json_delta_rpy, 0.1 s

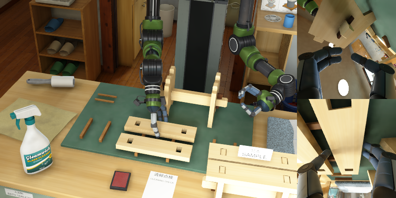R 661 -45 50, 6 26 -96, -100 1 -6, 81, tips 0 -50 146, 12 48 147, -12 48 147. L 502 245 123, 41 -90 14, 75 25 -61, 19, tips 0 19 129, 12 -18 130, -12 -18 130. Base. Camera 1877 193 1058, -79 -19 -58, -24 97 2

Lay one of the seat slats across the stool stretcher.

{"right": {"position": {"x": -0.5, "y": 0.5, "z": -0.5}, "grip": 0.65, "thumb": {"thumb_x": 0.0, "thumb_y": 1.0, "thumb_z": 0.0}, "index": {"index_x": 0.0, "index_y": -1.6, "index_z": 0.3}}, "left": {"grip": 0.16}}
